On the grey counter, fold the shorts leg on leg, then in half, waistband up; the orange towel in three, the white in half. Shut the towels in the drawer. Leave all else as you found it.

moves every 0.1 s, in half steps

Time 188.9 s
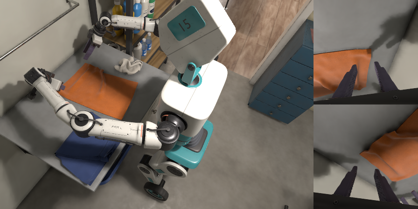C556 R423735484451585482525494403048e531681496 L399737426499586551403486522049e457682343

R490526500499492504500 L485522514508470489500
R492524501499492504500 L486522512508470489500
R490526503499490504500 L487520510508470489500
R490524503498492506500 L489522512507472488500
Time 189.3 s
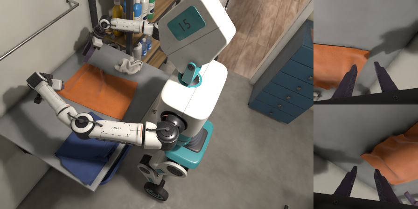C556 R421741484449583477532494405048e530686494 L396742429495583555400495498049e457685343

R492524501501492506500 L489522512507472488500
R493522502501492506500 L489518512507472490500
R493520500499492504500 L491518508506476492500
R494516501499494502500 L492514507504482491500
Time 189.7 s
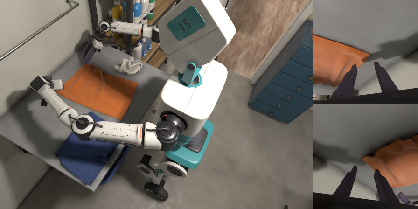C556 R419746484448581474538495408048e529689493 L394746431490581557402503479049e457688343

R497510500499496502500 L495510506504488495500
R498506499 L498504503501494498500
hold
hold
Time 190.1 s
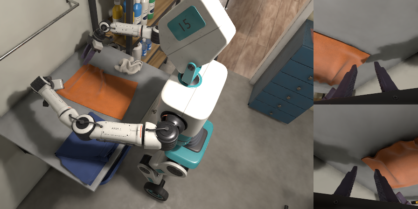C556 R419747484448581473539494408048e529690492 L393747431489581558403505475049e457689343

hold
L500502500
R500502500 L500504500
R500506500 L500506500501498498500
R500510500 L500508500
